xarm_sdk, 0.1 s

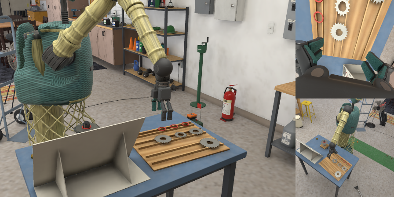R 694 -505 175, -1 0 -100, 44 -90 0, 112. Base. Camera 772 -1744 716, -11 93 -35, 99 12 1
arm.set_servo_cartesian([694.1, -505.2, 174.7, 180.0, 0.6, 25.9])
arm.set_gripper_position(850)
base.move(0.0, 0.0, 0.0)

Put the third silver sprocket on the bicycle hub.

arm.set_servo_cartesian([752.9, -497.4, 153.3, 179.5, -0.3, 24.9])
base.move(0.1, 0.0, 0.0)
